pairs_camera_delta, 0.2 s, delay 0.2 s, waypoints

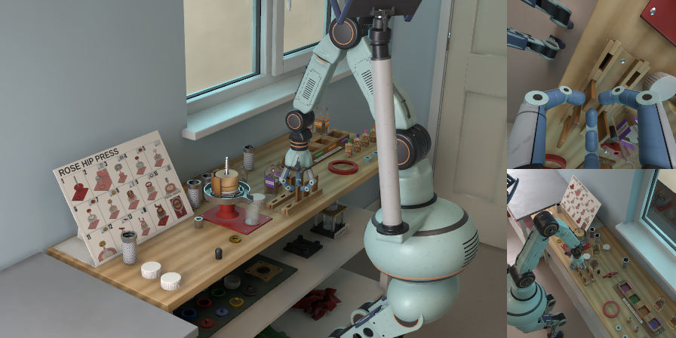R 149 68 2356, 0 92 39, -80 -24 55, 22, tips 0 -19 133, 17 10 133, -16 9 133. Base. Camera 1041, 1 -92 -39

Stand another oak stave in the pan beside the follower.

position x=+0 y=+0 z=+0 rotation rx=+0.1 ry=-0.4 rz=-0.1 grip=-8 thumb thumb_x=+0 thumb_y=+4 thumb_z=+0 index index_x=-4 index_y=-3 index_z=+0 middle middle_x=+5 middle_y=-3 middle_z=+0 | base forward=+0 left=+0 turn_left=+0.0
